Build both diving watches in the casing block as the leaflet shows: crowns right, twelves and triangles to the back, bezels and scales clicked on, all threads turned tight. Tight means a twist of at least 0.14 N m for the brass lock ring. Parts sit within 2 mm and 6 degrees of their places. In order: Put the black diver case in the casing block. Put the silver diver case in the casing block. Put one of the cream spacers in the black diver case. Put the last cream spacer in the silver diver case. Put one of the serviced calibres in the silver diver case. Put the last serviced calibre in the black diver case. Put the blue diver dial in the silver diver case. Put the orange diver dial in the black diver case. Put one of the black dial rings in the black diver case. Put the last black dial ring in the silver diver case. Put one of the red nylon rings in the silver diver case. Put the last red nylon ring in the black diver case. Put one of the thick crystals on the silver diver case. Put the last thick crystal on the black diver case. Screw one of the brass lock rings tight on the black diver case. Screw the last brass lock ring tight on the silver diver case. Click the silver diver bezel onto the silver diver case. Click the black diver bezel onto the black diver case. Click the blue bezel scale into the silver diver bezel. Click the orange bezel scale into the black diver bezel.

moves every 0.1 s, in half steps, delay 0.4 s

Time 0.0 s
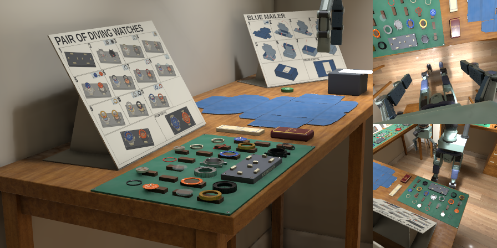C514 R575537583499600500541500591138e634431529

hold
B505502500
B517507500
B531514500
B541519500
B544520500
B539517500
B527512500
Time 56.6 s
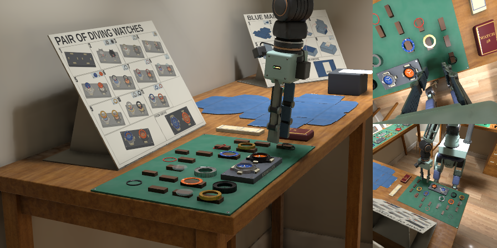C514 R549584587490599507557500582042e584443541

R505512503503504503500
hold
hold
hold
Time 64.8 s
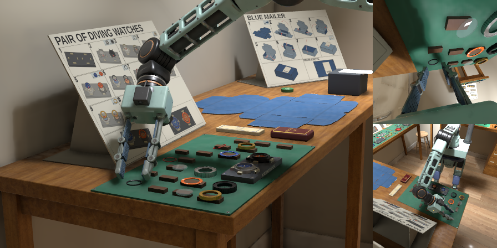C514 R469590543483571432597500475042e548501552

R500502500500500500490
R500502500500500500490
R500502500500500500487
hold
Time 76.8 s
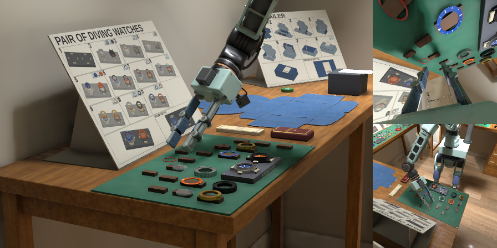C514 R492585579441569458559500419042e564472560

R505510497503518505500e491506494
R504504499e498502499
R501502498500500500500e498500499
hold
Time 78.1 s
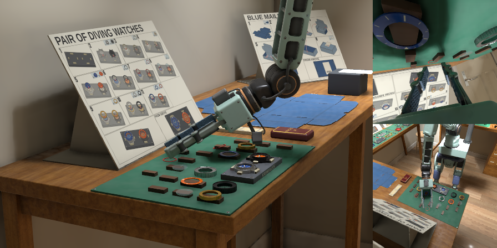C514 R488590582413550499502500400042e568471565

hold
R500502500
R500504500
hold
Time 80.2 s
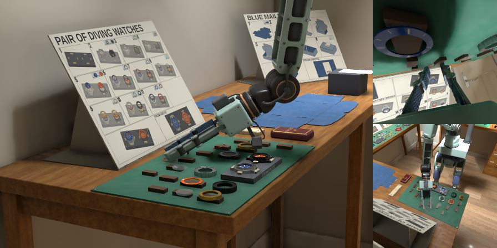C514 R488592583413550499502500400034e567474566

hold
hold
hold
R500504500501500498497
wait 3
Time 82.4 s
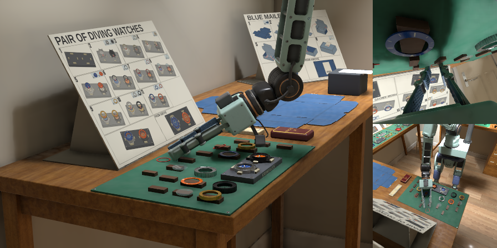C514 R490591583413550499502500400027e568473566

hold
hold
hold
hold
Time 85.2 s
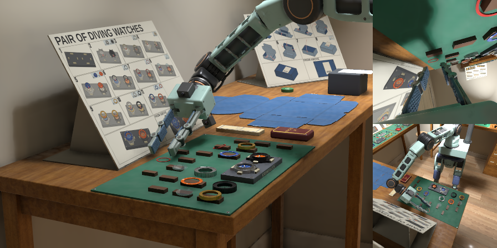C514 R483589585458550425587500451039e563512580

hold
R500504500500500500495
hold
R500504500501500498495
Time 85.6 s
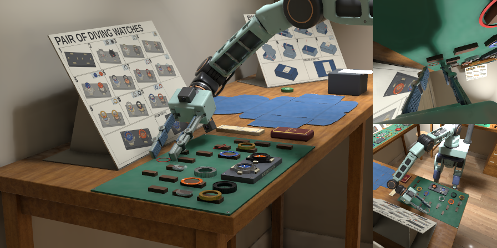C514 R484592585458550424587500451039e564514580

hold
hold
hold
hold
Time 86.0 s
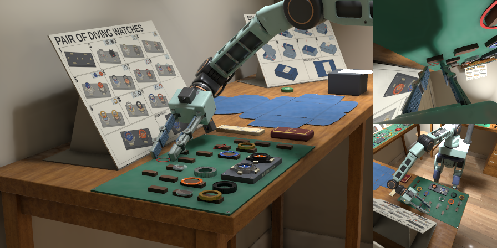C514 R484593585457550424587500451034e564515580

hold
R500504500500500500497
hold
hold
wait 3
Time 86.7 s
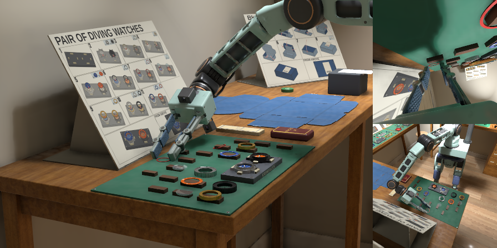C514 R484593585457550424587500451032e564515580

R500502500501500498496
hold
hold
hold
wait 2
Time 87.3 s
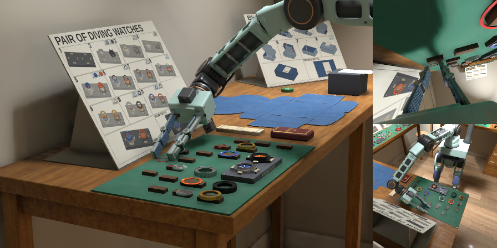C514 R484593585458550424587500451031e564515580

R503500505
R504498507
R505490505
R508480500
R520478495
R530482487
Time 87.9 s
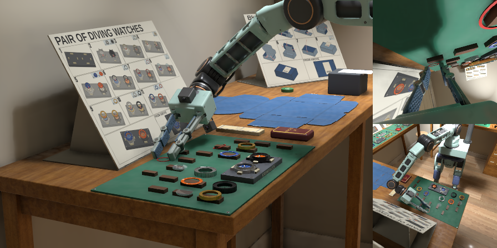C514 R484592585458550424587500451030e564515580

R536490482
R536496482500498500500
R533500486
R526502488
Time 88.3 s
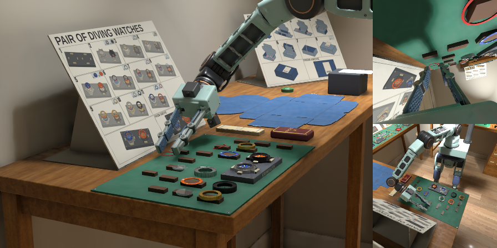C514 R487589585457550425587500451030e564509580

R517504492
R509504496
R504506499
R502506501
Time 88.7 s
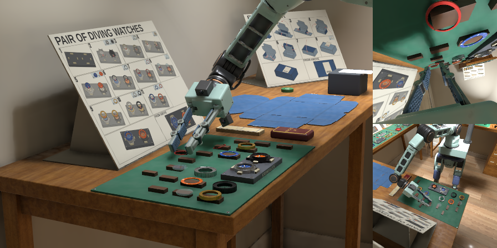C514 R494588581457550424587500451030e565500579

R500508500
R500506500
hold
hold
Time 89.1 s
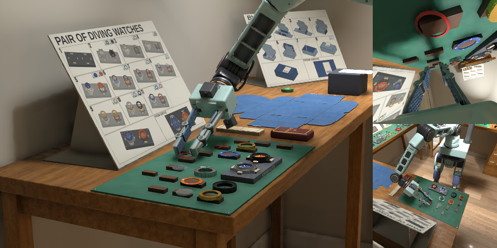C514 R496589580458550424587500451030e566498579

R500500500500500500512
hold
hold
hold
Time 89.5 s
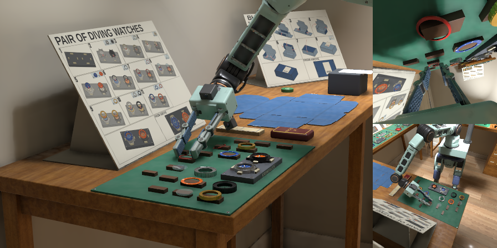C514 R496590580458550424587500451030e566499580

hold
hold
R498498501507486496500
R495496503518470492500
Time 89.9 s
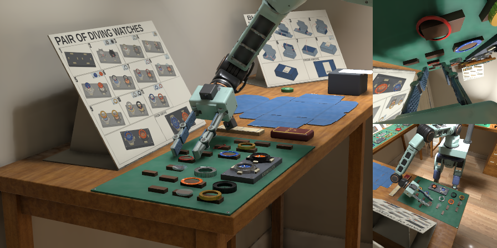C514 R496590580458550424587500451043e566499580

R492494500534448490500
R490490499546428489500
R488488497553420493500
R491488494555418502500
R496492493555418512500e453446401
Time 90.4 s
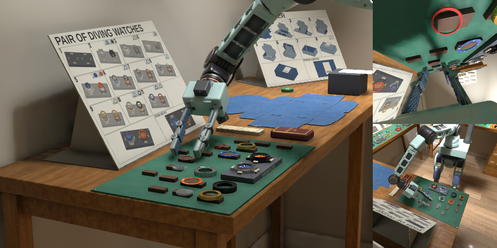C514 R496590581472558424594501466043e563501578

R500496494553418520500e461404378
R504498493549418527500
R506500493543420532500
R508498494537428532500
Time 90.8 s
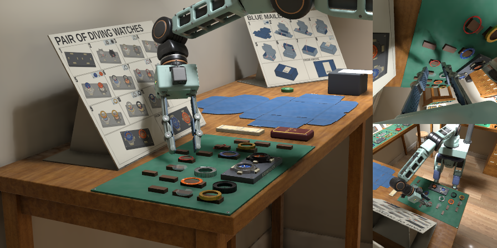C514 R494587580512585449597501524043e554507566

R507500496527442530500
R505500497514466518500
R504500499505488505500
hold
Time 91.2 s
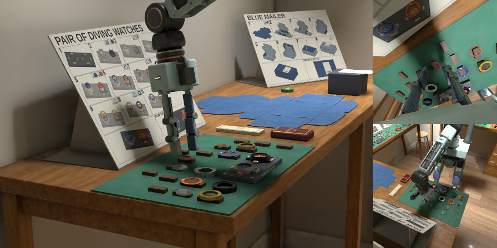C514 R494587578510599489566501575043e550484541

hold
hold
hold
R498510499
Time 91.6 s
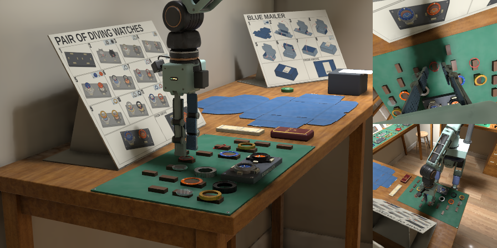C514 R495588578499600500548500588043e555472533

R498520501
R499520502
R500516500
hold
R500502500
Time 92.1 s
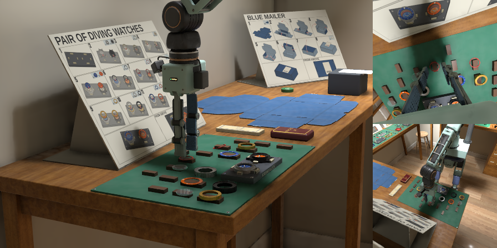C514 R495588578500600500548500588043e554472533

hold
hold
R500500500500500500484
hold
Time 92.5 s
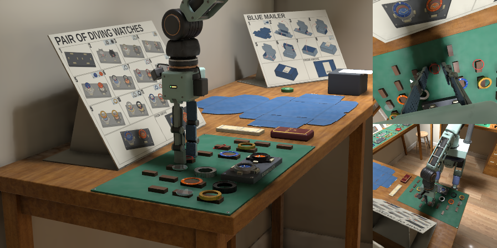C514 R495592578500600500548500587043e553474534

hold
hold
hold
hold
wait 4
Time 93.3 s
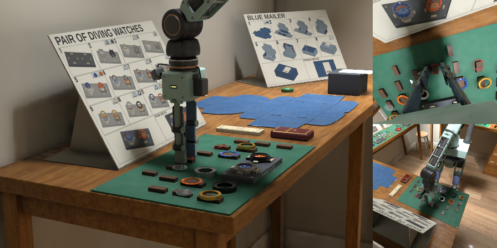C514 R495592578500600500548500587031e553474534

R500488500
R503474497
R520462480
R539460462
R556472444
R569490433
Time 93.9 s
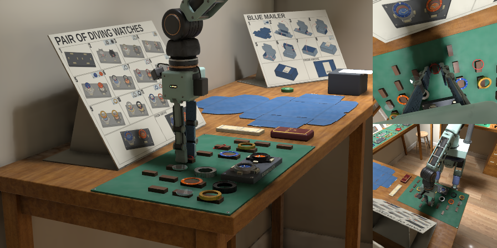C514 R495591578500600500548500587030e553474533

R575498426e539448452
R577498427
R569500433
R558504445
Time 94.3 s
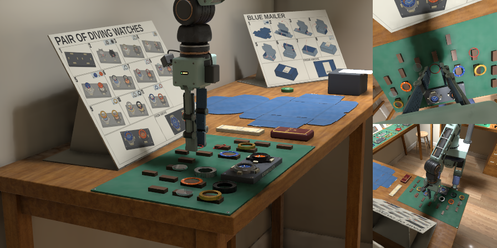C514 R502583570499600500549500587030e560463528

R539508461
R524512477
R511512490
R503512497
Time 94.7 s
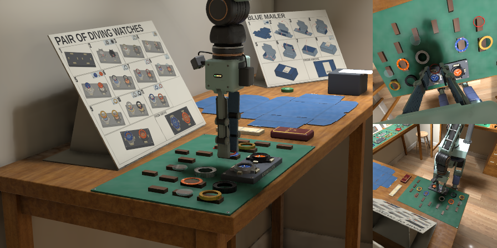C514 R518583555499600500548500587030e569452519

R500508500
R498504501
R498502499
hold
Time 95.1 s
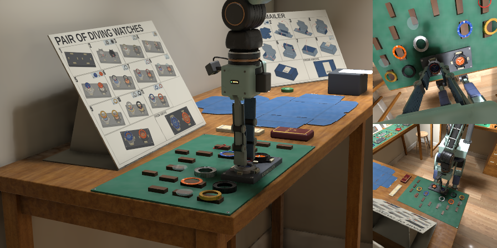C514 R524586549500600500548500588030e572450517

hold
hold
R500500500500500500510
R500500500500500500508
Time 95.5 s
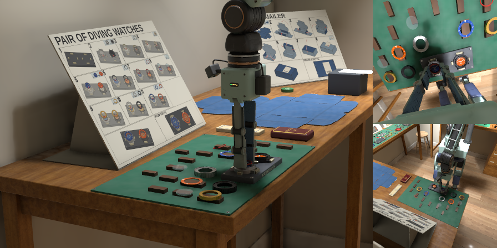C514 R524587549500600500548500587030e571450517

hold
hold
hold
hold
R498490506501500498503
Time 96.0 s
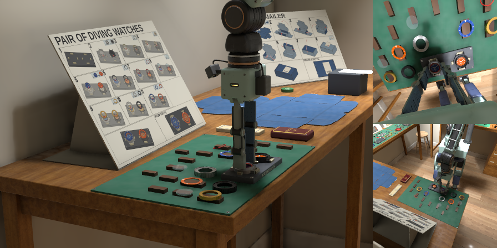C514 R524587549500600500548500587039e571450517

R497482518499500496500
R493484542496498493500
R488492571494496490500
R482498593493496488500
R481502598493496488500
R482502603494496490500
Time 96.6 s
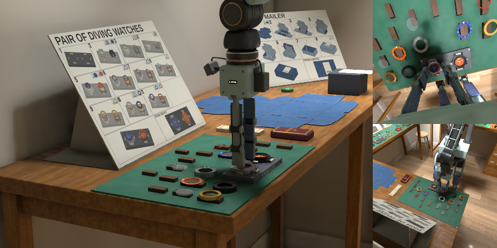C514 R524585550501600500548500588042e571450517

R481502605494496490500e464558561
R481502605495498488500
R480504600497498489500
R482508593496496491500
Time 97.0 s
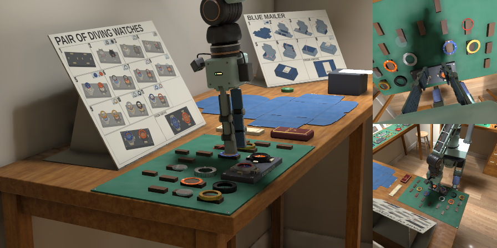C514 R520584569510599495546500589042e564458529

R484514578494496490500
R489520551496496491500
R493522525498496493500
R496514507
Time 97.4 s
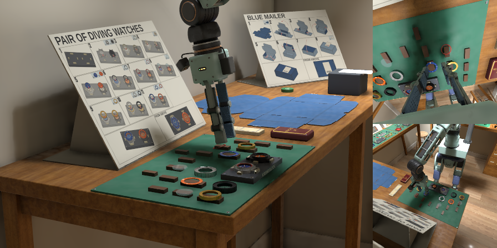C514 R516584591519598491544500590042e556472544

hold
hold
hold
hold
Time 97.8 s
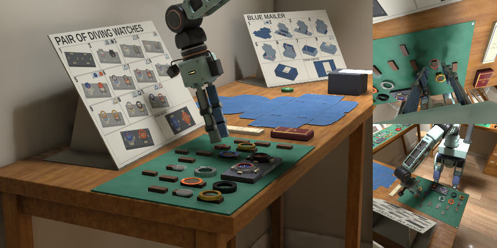C514 R514588604527596488541500591042e553487555

hold
hold
R504508499
R507518498
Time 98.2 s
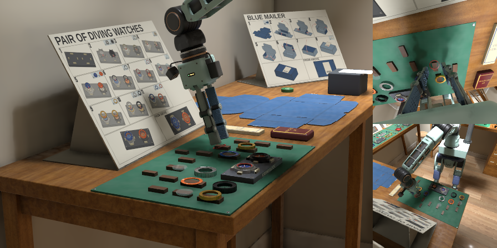C514 R514588604526596488541500591042e553488555

R505520497
R502514499
R502508501
R502502501
hold
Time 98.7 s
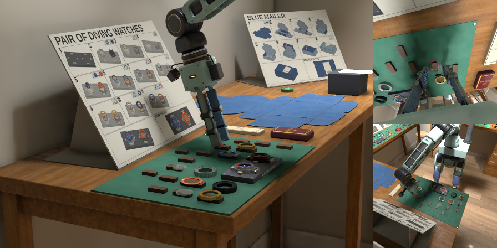C514 R515590604526596488541500591042e553488555

hold
R500500500500500500490
R500500500500500500490
R500502500500500500487
hold
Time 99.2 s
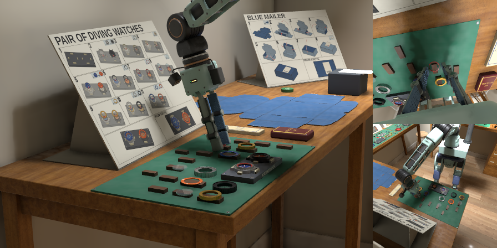C514 R515592603526596488541500591042e553489555

hold
hold
hold
hold
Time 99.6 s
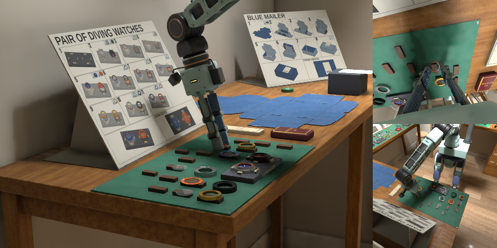C514 R515592603526596488541500591032e553489555

hold
hold
hold
hold
R500488500501502502500
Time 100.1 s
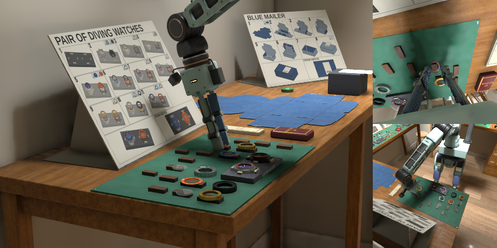C514 R515592603526596488541500591031e553489555

R501474496503502505500
R510460476504502509500
R525458453505504512500
R539470429507504512500
R549486414507504512500e538408425
R553496406507506512500
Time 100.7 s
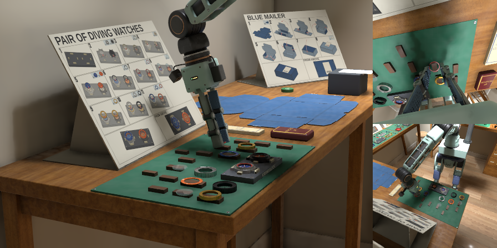C514 R515590603524596489542500591030e554485554

R553498406505506512500
R549500414505504512500
R544504425506504510500
R532508446504504509500
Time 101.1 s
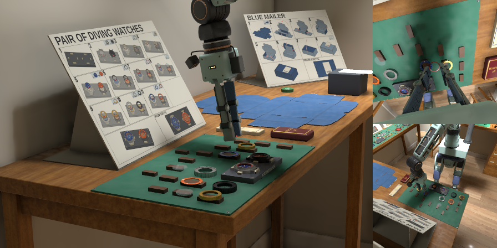C514 R523584589514599493544500590030e561464540

R519512468504504507500
R507512487
R501510498500500500500
R500508500
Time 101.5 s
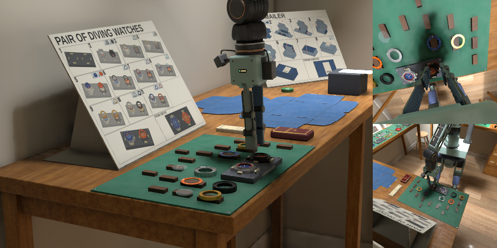C514 R533584570504600499547500588030e572450529

R500506500
hold
hold
hold
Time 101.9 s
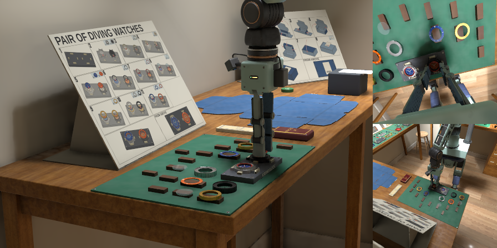C514 R536586566500600500549499587030e574448527

R500500500500500500510
R500500500500500500508
hold
hold
hold
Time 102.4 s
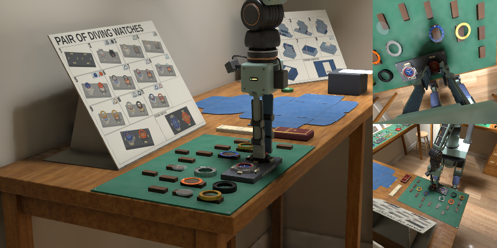C514 R536587566500600500549500587030e574448527

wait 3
R497492497500500500503
R490484491
R474484473
R458490454
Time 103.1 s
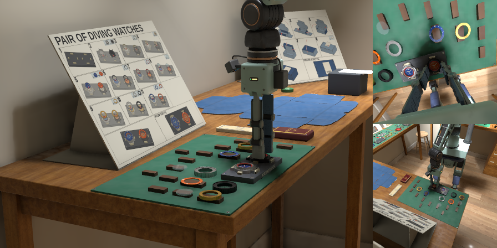C514 R536587566500600500549500587039e574448527

R443496440
R435498432
R432500427e478520451
R432502427e480522451
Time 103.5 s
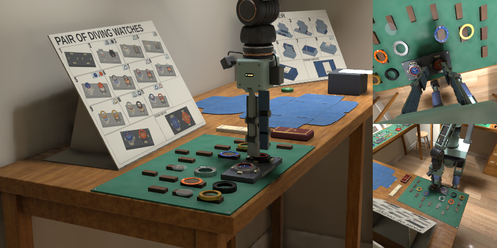C514 R532584562500600500549500587042e574448525

R430502426e480524458
R430500426499500502500e481526462
R432500429e481528462
R436502430
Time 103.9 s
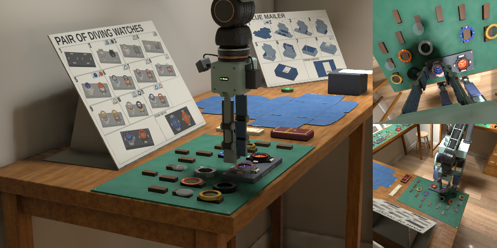C514 R518584547501600500549499587042e570451515

R442506437
R449510448
R466516464
R482518481
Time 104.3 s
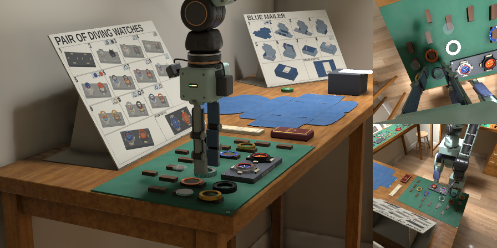C514 R503584531500600500549499587042e565457506

R493512494
hold
hold
hold
